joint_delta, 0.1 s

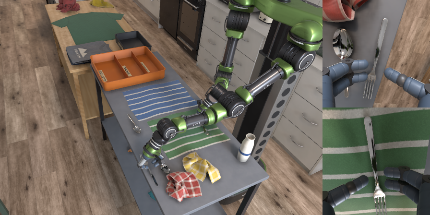R joints -46 2 113 -28 -86 -138, 417 52 10, 0 0 -100, -100 3 0, 25, tips 0 -21 129, 12 21 131, -12 21 131. L joints 0 52 39 -7 -50 -169, 823 235 44, 3 0 -100, 99 15 3, 26, tips 0 22 130, 12 -21 130, -12 -21 130. Torso joints 594. Base. Camera 1150 924 1083, -35 -67 -65, -90 42 5

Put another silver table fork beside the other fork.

R505508512503483486499t500500500i500500500m500500500 L500500500500500500501t500501500i500500500m500500500 B500500500
